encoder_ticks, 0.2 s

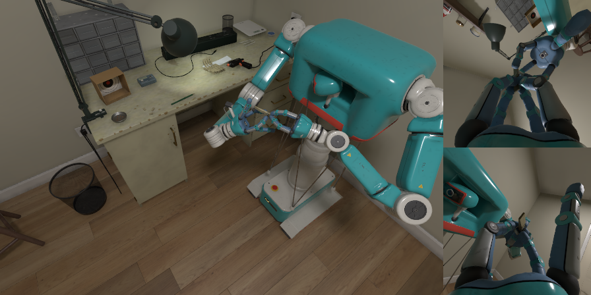R joints 48 4 -16 54 148 -110 26, 411 -44 983, -64 51 58, 57 82 -8, 13, tips 0 -14 123, 90 0 114, 0 13 123, -95 0 109. L joints 35 37 -47 134 7 -27 49, 397 -14 995, 49 -87 10, -4 -14 -99, 3, tips 0 8 122, 6 0 122, 0 -9 123, -5 0 123. Torso joints 359. Camera 881 372 1540, -37 -52 -77, -82 57 1
2591,2096,1866,2667,3731,794,2342,13,0,-14,123,90,0,114,0,13,123,-95,0,109,2449,2465,1515,3569,2125,1742,2601,3,0,8,122,6,0,122,0,-9,123,-5,0,123,359

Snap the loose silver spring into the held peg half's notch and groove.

2562,2103,1874,2715,3716,839,2333,15,0,-15,123,95,0,110,0,14,123,-96,0,108,2449,2465,1515,3569,2125,1742,2601,0,-2,-15,105,-23,-4,97,-4,27,90,30,-4,89,359
